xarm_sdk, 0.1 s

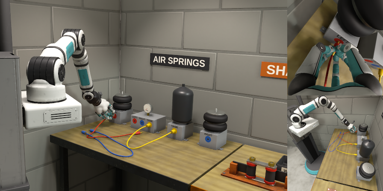R 556 575 60, 66 28 -69, 18 -96 -22, 8, tips 0 -11 144, 10 -3 144, 6 9 143, -6 14 145, -13 -7 145. Base. Camera -171 -1192 591, 47 86 -20, 88 -47 3
arm.set_servo_cartesian([556.0, 575.2, 60.4, -162.5, -43.4, -1.8])
arm.set_gripper_position(45)
arm.move_thumb(0.0, -10.9, 143.8)
arm.move_index(9.9, -3.3, 144.0)
arm.move_middle(5.6, 8.9, 142.8)
arm.move_ring(-6.4, 13.8, 145.4)
arm.move_little(-13.3, -6.9, 145.3)
base.move(0.0, 0.0, 0.0)

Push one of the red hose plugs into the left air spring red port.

arm.set_servo_cartesian([564.3, 578.4, 62.3, -162.2, -43.6, -2.0])
arm.set_gripper_position(0)
arm.move_thumb(0.0, -7.6, 142.1)
arm.move_index(3.2, -1.5, 140.1)
arm.move_middle(2.9, 4.3, 140.0)
arm.move_ring(-2.3, 3.9, 140.2)
arm.move_little(-4.3, -1.0, 140.2)
base.move(0.1, 0.1, 0.0)
